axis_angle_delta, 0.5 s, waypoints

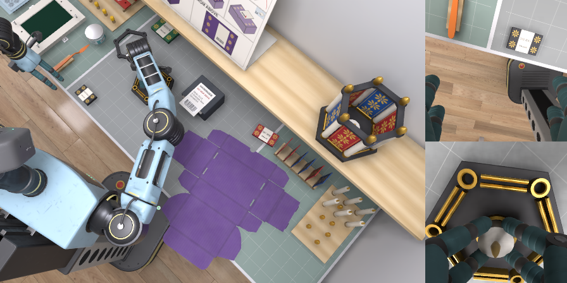R 535 52 34, 0 0 -100, -92 -39 0, 9, tips 20 -12 129, 19 13 130, -19 15 130, -19 -15 130. L 325 323 190, 0 0 -100, 0 -100 0, 112, tips 19 66 131, 19 -66 131, -19 -66 131, -19 66 131. Base. Camera 162 -431 1154, 24 14 -96, 50 -87 0

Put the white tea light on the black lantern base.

right position: 0.0 0.0 -0.3; rotation: -0.96 0.20 -0.22 0.2; gripper: 4.0; thumb: -0.1 -1.5 0.2; index: 0.0 1.6 0.2; middle: 0.0 1.3 0.2; ring: 0.0 -1.2 0.1
left position: 0.1 0.0 0.0
base: 0.0 0.0 0.0
